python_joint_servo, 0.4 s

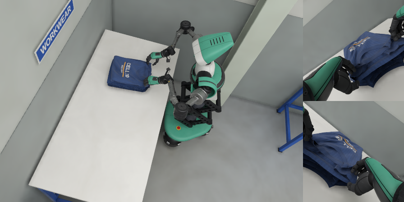R joints 88 61 -83 138 33 -74 80, 480 -112 910, 24 9 -97, 97 7 25, 30, tips 15 24 124, 21 69 125, 4 70 125, -12 70 122, -27 72 109. L joints 119 58 -114 139 37 -65 93, 473 102 913, 23 -11 -97, -97 9 -24, 28, tips 15 -26 124, 21 -69 125, 4 -69 126, -13 -69 122, -27 -71 109. Torso joints 191. Base. Camera 520 1337 2623, -4 -53 -85, -99 -11 12
right.servo_j([1.528, 1.068, -1.456, 2.406, 0.575, -1.287, 1.392])
right.gripper.move(0.030)
right.move_thumb(0.015, 0.024, 0.124)
right.move_index(0.021, 0.069, 0.125)
right.move_middle(0.004, 0.070, 0.125)
right.move_ring(-0.012, 0.070, 0.122)
right.move_little(-0.027, 0.072, 0.109)
left.servo_j([2.072, 1.017, -1.986, 2.422, 0.643, -1.138, 1.620])
left.gripper.move(0.028)
left.move_thumb(0.015, -0.026, 0.124)
left.move_index(0.021, -0.069, 0.125)
left.move_middle(0.004, -0.069, 0.126)
left.move_ring(-0.013, -0.069, 0.122)
left.move_little(-0.027, -0.071, 0.109)
torso.move(0.191)
base.move(0.000, 0.000, 0.000)

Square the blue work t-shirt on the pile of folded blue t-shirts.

right.servo_j([1.557, 1.084, -1.460, 2.454, 0.626, -1.325, 1.400])
right.move_thumb(0.015, 0.024, 0.125)
left.servo_j([2.085, 1.034, -1.972, 2.470, 0.686, -1.174, 1.616])
left.gripper.move(0.030)
left.move_thumb(0.015, -0.025, 0.124)
left.move_index(0.021, -0.069, 0.126)
left.move_middle(0.004, -0.070, 0.126)
left.move_ring(-0.013, -0.070, 0.122)
left.move_little(-0.027, -0.072, 0.109)
torso.move(0.190)
